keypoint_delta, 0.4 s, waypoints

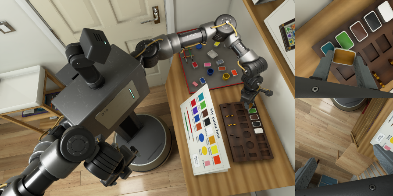R -184 688 64, 0 100 0, 67 0 74, 110. L 410 1099 433, 17 95 -24, -69 -6 -72, 41. Base. Camera 1178, -14 90 42, 99 16 0

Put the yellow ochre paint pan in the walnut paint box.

R500500500 L535499393461501512481500459 B500500500
